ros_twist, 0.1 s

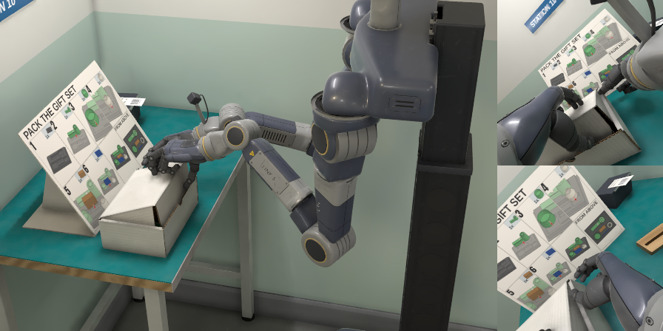R 590 -51 85, 53 74 -40, 69 -66 -31, 21, tips 15 29 124, 24 65 125, 6 64 125, -10 40 66, -21 39 60. L 508 28 110, 40 -1 -92, -92 3 -40, 65, tips 15 -5 124, 24 -84 125, 6 -85 125, -10 -40 66, -22 -39 59. Base. Camera -47 1458 1057, 21 -83 -52, -97 -23 -3

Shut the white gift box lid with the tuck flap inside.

right_twist: {linear: {x: 0.007, y: -0.003, z: 0.042}, angular: {x: 0.07, y: -0.06, z: -0.02}}
right_gripper: {position: 0.020}
right_thumb: {thumb_x: 0.000, thumb_y: 0.000, thumb_z: 0.000}
right_index: {index_x: 0.000, index_y: 0.000, index_z: 0.000}
right_middle: {middle_x: 0.000, middle_y: 0.000, middle_z: 0.000}
right_ring: {ring_x: 0.000, ring_y: 0.000, ring_z: 0.000}
right_little: {little_x: 0.000, little_y: 0.000, little_z: 0.000}
left_twist: {linear: {x: -0.010, y: -0.002, z: 0.007}, angular: {x: 0.00, y: 0.00, z: 0.00}}
left_gripper: {position: 0.050}
left_thumb: {thumb_x: 0.000, thumb_y: -0.009, thumb_z: 0.000}
left_index: {index_x: 0.000, index_y: 0.000, index_z: 0.000}
left_middle: {middle_x: 0.000, middle_y: 0.000, middle_z: 0.000}
left_ring: {ring_x: 0.000, ring_y: 0.000, ring_z: 0.000}
left_little: {little_x: 0.000, little_y: 0.000, little_z: 0.000}
cmd_vel: {linear: {x: 0.000, y: 0.000}, angular: {z: 0.00}}
